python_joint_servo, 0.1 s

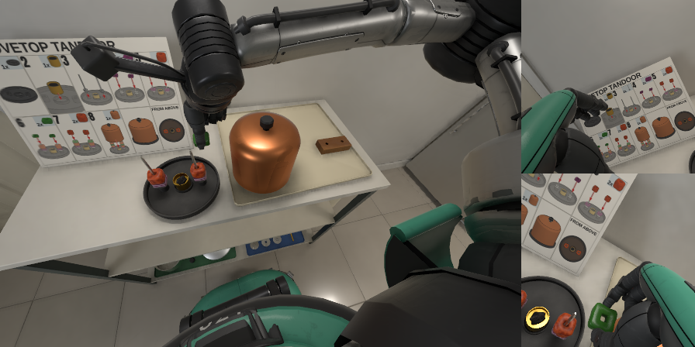R joints 118 38 -97 128 66 -82 103, 445 -18 183, 2 16 -99, 99 -12 0, 17, tips 15 24 124, 16 66 125, 6 45 62, -10 42 56, -22 42 51. L joints 105 104 -52 139 96 -65 45, 396 271 365, 34 -25 -91, -94 0 -35, 96, tips 15 12 123, 21 -106 124, 4 -106 125, -13 -107 122, -28 -104 102. Torso joints 206. Base. Camera 147 -28 443, 53 -24 -82, -34 -94 6
right.servo_j([2.059, 0.663, -1.688, 2.226, 1.150, -1.428, 1.795])
right.gripper.move(0.017)
right.move_thumb(0.015, 0.024, 0.124)
right.move_index(0.016, 0.066, 0.125)
right.move_middle(0.006, 0.045, 0.062)
right.move_ring(-0.010, 0.042, 0.056)
right.move_little(-0.022, 0.042, 0.051)
left.servo_j([1.839, 1.809, -0.913, 2.421, 1.680, -1.140, 0.784])
left.gripper.move(0.096)
left.move_thumb(0.015, 0.012, 0.123)
left.move_index(0.021, -0.106, 0.124)
left.move_middle(0.004, -0.106, 0.125)
left.move_ring(-0.013, -0.107, 0.122)
left.move_little(-0.028, -0.104, 0.102)
torso.move(0.206)
base.move(0.000, 0.000, 0.000)

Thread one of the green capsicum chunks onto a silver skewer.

right.servo_j([2.051, 0.629, -1.689, 2.204, 1.143, -1.432, 1.810])
right.gripper.move(0.002)
right.move_thumb(0.016, 0.035, 0.121)
right.move_index(0.017, 0.056, 0.122)
right.move_little(-0.021, 0.042, 0.051)
left.servo_j([1.839, 1.810, -0.914, 2.420, 1.680, -1.139, 0.783])
